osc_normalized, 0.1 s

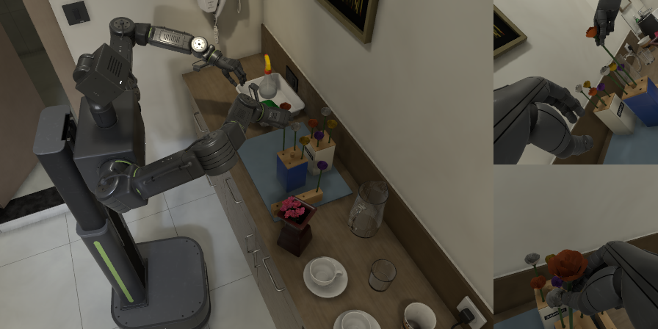R 610 80 365, 36 55 -75, 86 -50 4, 2, tips 13 30 105, 20 44 106, 6 45 106, -8 34 53, -18 33 48. L 485 338 327, 39 -31 -87, -68 53 -50, 24, tips 12 -21 105, 20 -58 105, 5 -57 105, -8 -34 55, -18 -33 50. Base. Camera 347 -972 1394, 7 64 -76, 99 -16 -4

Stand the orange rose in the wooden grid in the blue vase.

[-0.001, 0.000, -0.025, 0.000, 0.000, 0.000, 1.00, 0.000, 0.000, 0.000, 0.000, 0.000, 0.000, 0.000, 0.000, 0.000, 0.000, 0.000, 0.000, 0.000, 0.000, 0.000, 0.000, 0.000, 0.000, 0.000, 0.000, 0.000, 0.41, 0.000, 0.000, 0.000, 0.000, 0.000, 0.000, 0.000, 0.000, 0.000, 0.000, 0.000, 0.000, 0.000, 0.000, 0.000, 0.000, 0.000, 0.000]
